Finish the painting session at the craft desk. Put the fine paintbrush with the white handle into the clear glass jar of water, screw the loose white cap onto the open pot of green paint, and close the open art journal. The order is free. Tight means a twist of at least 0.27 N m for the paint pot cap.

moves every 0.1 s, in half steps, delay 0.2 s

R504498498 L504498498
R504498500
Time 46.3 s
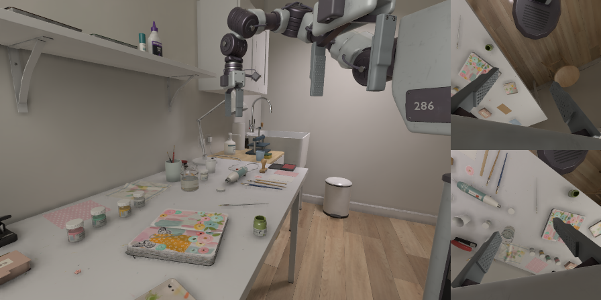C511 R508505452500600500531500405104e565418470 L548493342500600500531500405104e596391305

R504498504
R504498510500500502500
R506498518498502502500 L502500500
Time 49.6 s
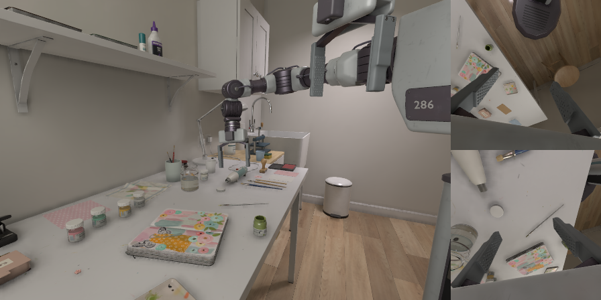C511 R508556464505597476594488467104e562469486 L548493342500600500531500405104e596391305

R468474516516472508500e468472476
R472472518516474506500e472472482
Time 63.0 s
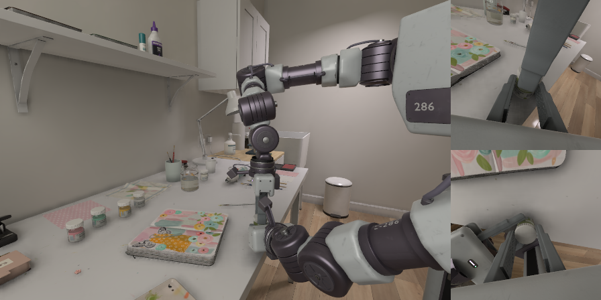C511 R525577391500600500530500595036e525477444 L525581396483532593598500518036e567517289

R502502500500622500500 L500498498498486502500
R502502500500620500500e502510500 L502498498500486500500
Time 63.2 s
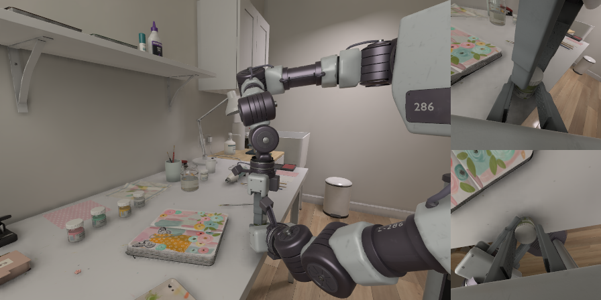C511 R525577391500600500557500582036e525478444 L524581396480532593598500521036e568518288

R502502500500620500500 L500498498500486500500
R502502500500620500500 L500498498500486500500
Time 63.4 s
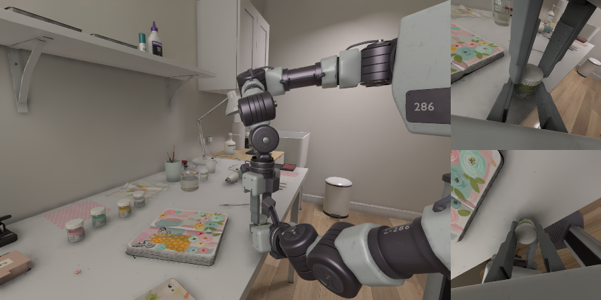C511 R525577391500600499584501555036e525479445 L524581396476533591597500526036e568518287

R502502500500622500500 L500498498500486502500
R502502500500622500500e500504500 L500498498500486500500
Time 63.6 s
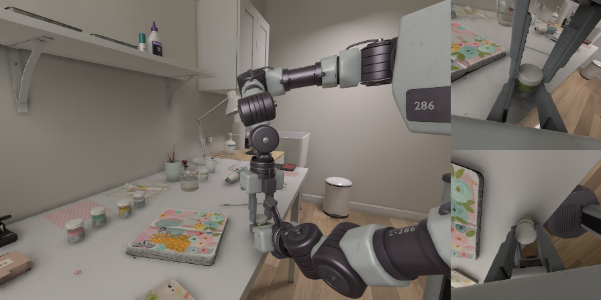C511 R525577391500600500598500519036e525480445 L524581396472533590595500530036e570519287

R502502500500622500500e496490496 L500498498500484500500
R502502500500622500500 L500498498500486500500
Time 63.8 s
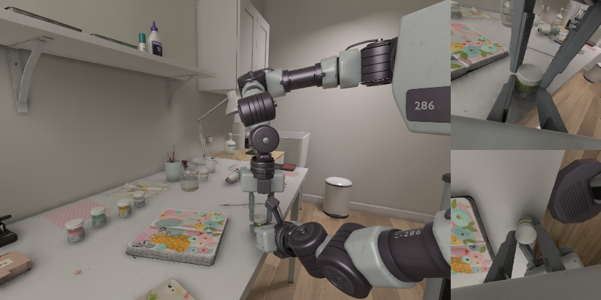C511 R525577391500600500598500480036e526481445 L524581396468533589594500534036e571520286

R502502500500618500500e498498496 L500498498500486500500
R502502500500608500500 L500498498500488500500
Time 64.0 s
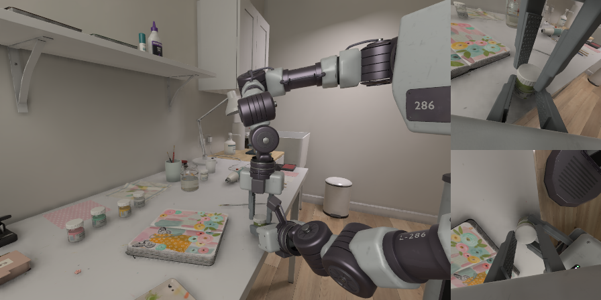C511 R525577391500600500583500444036e525479444 L524581395463533587592500539036e572521286

R502502500500592500500 L500498498500488500500
R502502500500574500500 L500498498500488502500
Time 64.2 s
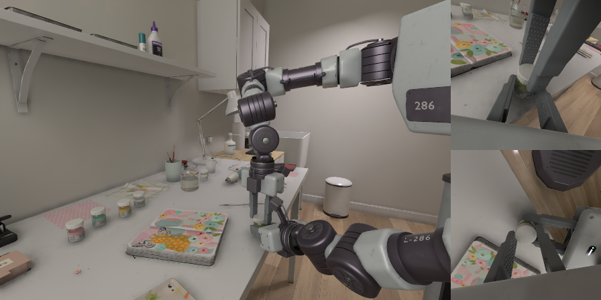C511 R525577391500600500557500418036e525479444 L524581395459533585590500543036e572522286

R502502500500556502500 L500498498500490500500
R502502500500534502500
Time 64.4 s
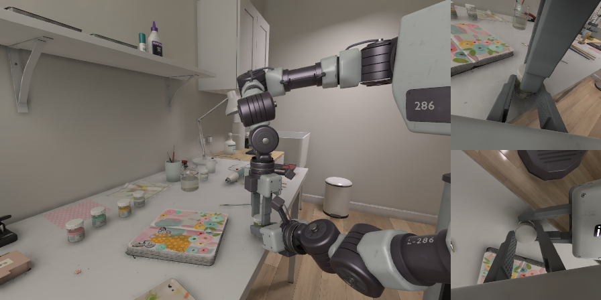C511 R525577391500600500535500406036e525480444 L523581395457533584589500546036e573523286

L500498498500496500500
hold
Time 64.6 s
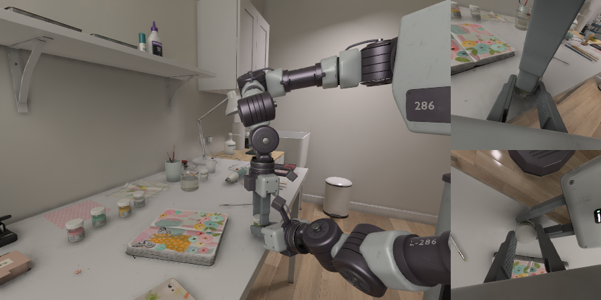C511 R525577391500600500523500403036e525481445 L523581395455533583588500548036e574524285

hold
hold
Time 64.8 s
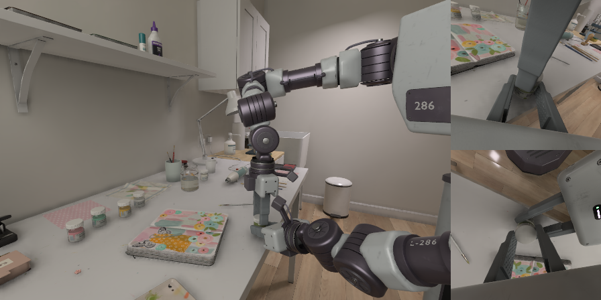C511 R525577391500600500522500402036e526481445 L523581395455533583588500548036e574524286

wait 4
R502498500500500500500
hold
L500498500
hold
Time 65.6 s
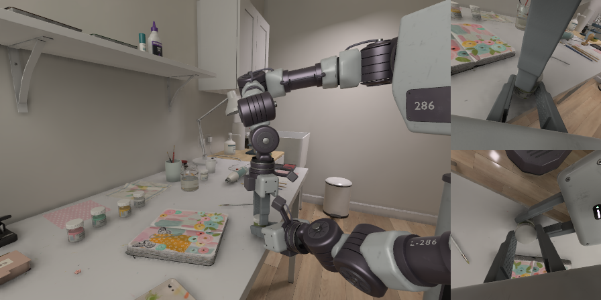C511 R525577391500600500523500403036e526481445 L523581395455533583588500548036e574524285

R504498498500502500513 L500498500500498500518
L500498498
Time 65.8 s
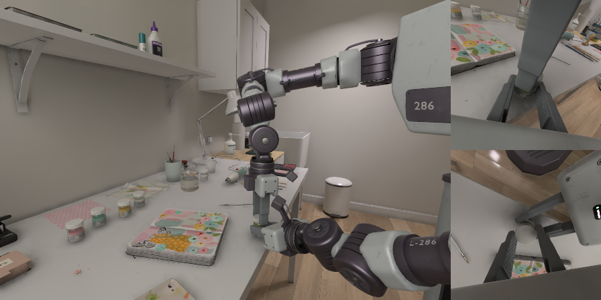C511 R525577391500600500523500403036e526481445 L523581395455533583588500548036e574524286

hold
hold
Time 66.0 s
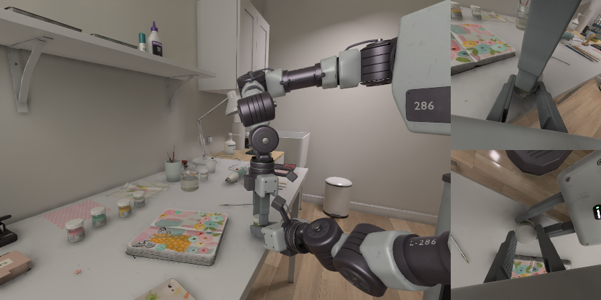C511 R525577391500600500522500403038e526481445 L523581395454533583587500548042e574524286

R502498500 L504498498
R502478500500502500500e496478496 L512482484
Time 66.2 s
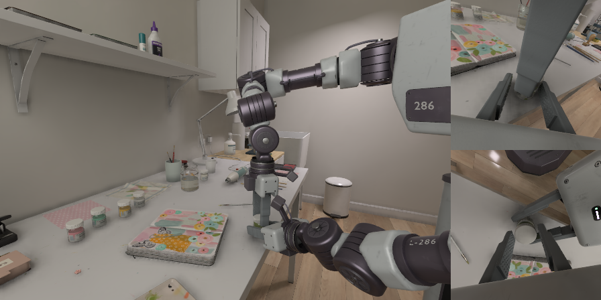C511 R525577391500600500522500402049e526481445 L523581395454533582587500549054e574524286

R500450502e496454504 L522462462
R478440508490482504500e512448536 L524438438500498498500
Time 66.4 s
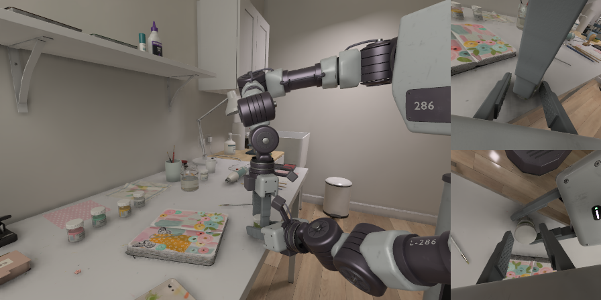C511 R525577391500600500522500402049e525480445 L523581395454533582587500549054e574524285

R452452516474454510500e544474586 L518426426500492494500
R428476526462432516500 L476438428500478480500
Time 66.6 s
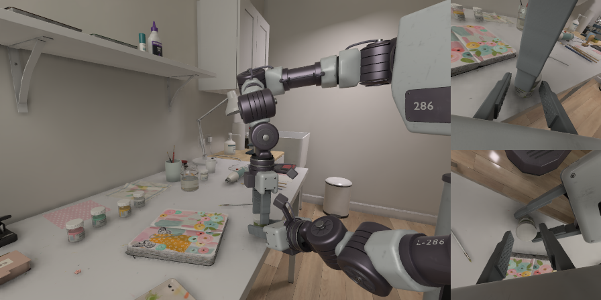C511 R525572392500600499522499402049e526474447 L525577391454533582587500549054e574520278

R414490532456422522500 L426464438498462466500
R408500534456420530500 L388488442500450456500
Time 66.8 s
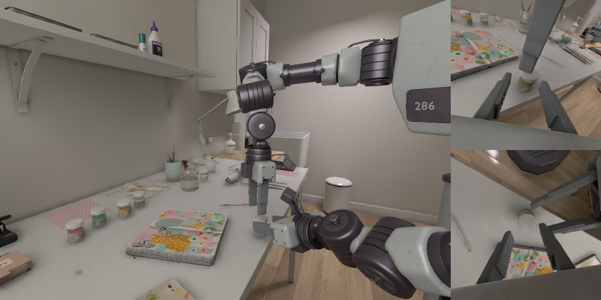C511 R520568393498599490539491408049e532473458 L526570383452534581585498552054e574515270

R406506532456422536500 L376496440500444454500
R414516528458426542500 L378506438502440456500e464468530
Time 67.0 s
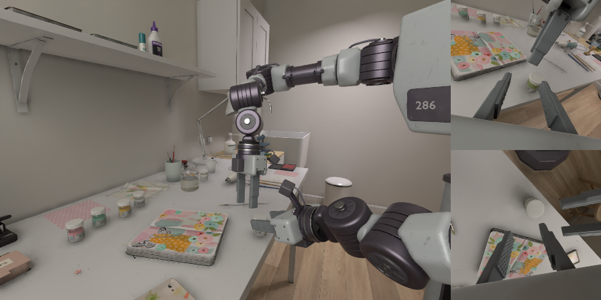C511 R512567396495597474561483423049e539475467 L518568378446541573577488563054e572511270

R422526524460428548500 L384516438504436460500e466480542
R442532520466440546500 L408530448504444468500
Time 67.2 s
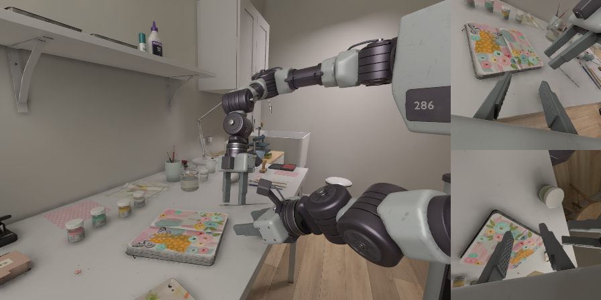C511 R500569400492589456584482449049e544476472 L503568371439552560556475579054e569508272

R460532514474456536500 L436536462502456478500
R480522506484474522500 L468530478502472486500
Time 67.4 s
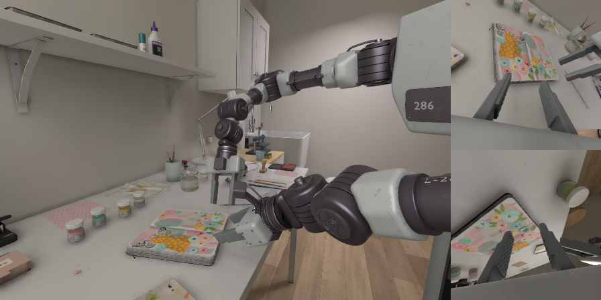C511 R494572402490582444595491470049e546479473 L493571366435558548536468588054e566507276

L488516490
R502502498498498504500
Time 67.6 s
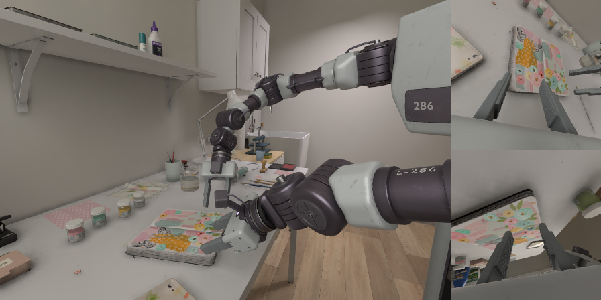C511 R492574403490578438598497479049e546482473 L489573364433561543527467590054e566509279

R504498498
hold
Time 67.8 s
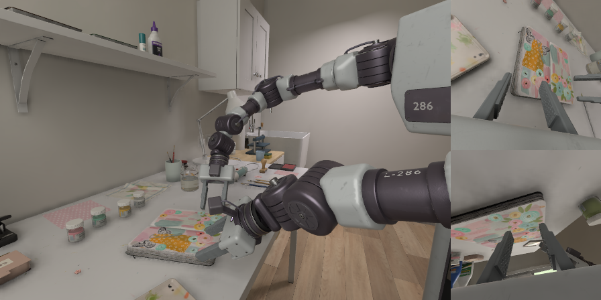C511 R491575403489577437598499482049e546482473 L488575363433562541523465591054e566509280

hold
hold
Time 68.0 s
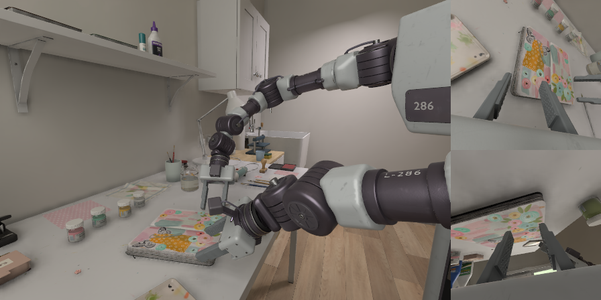C511 R491575403489577437598499482049e546482473 L488575363433562541523466591054e566509280

R500498498
hold
hold
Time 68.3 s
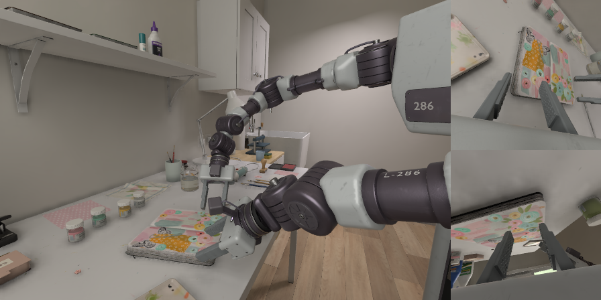C511 R491575403489577437598499482049e546482473 L488575363433562541523466591054e566509280

hold
R502516498500498502500 L502510504500502502500
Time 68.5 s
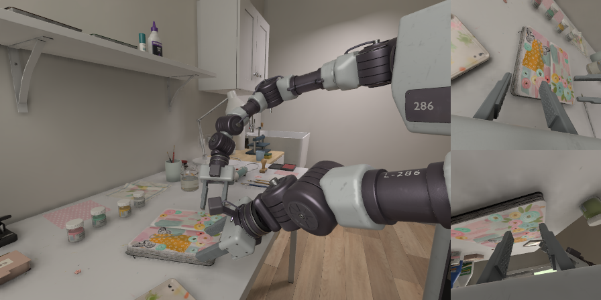C511 R491575403489577437598499482049e546482473 L488575363433562541523466591054e566509280

R502532496 L502522510500504502500
R502540496 L502528512
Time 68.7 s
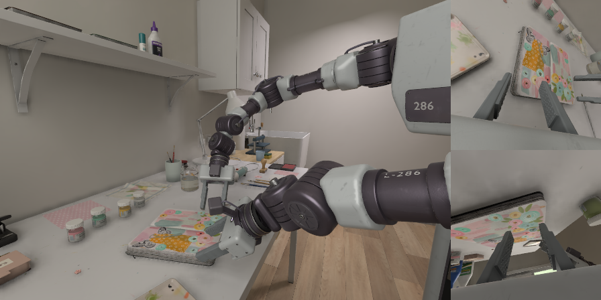C511 R491577403489576437598500482049e545483473 L488576364433562541524466591054e566510280

R502530498 L502520510
R502516498 L504510518
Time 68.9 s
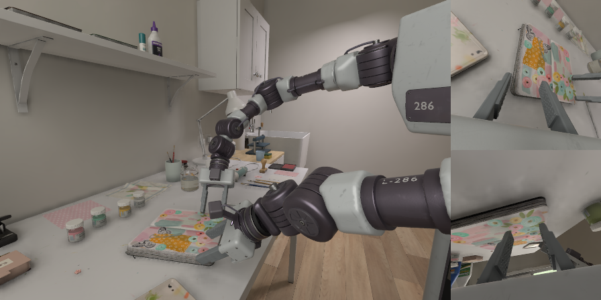C511 R491580402489576436598500483049e545485471 L488579365433562542525466591054e566511282

R504514500 L508506526
L504498522498502500500
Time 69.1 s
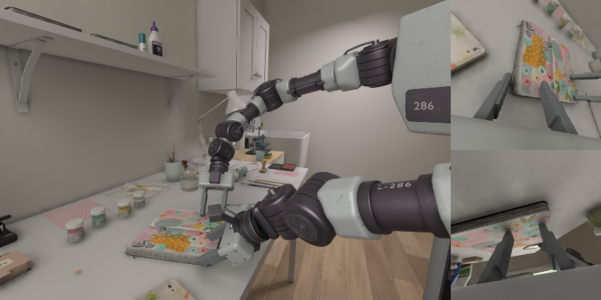C511 R491580402489576436598500483049e544486471 L489579367433561542525466590054e566512283

L506490514494506502500
L506478514490512506500
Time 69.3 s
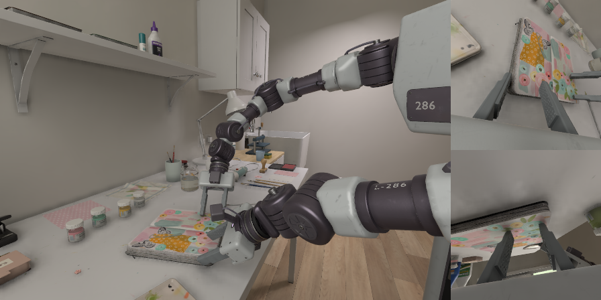C511 R491580402489576436598500483049e544486471 L489580367433562541525467591055e566512285

R504514500502500500500 L508464514486516510500
L512452520484524516500
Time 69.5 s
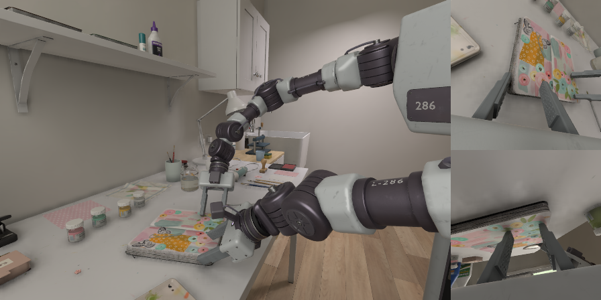C511 R491580402489576436598500483049e544486471 L489578367433562540529472592056e565511285

L514446524480532518500
L518442532478540522500
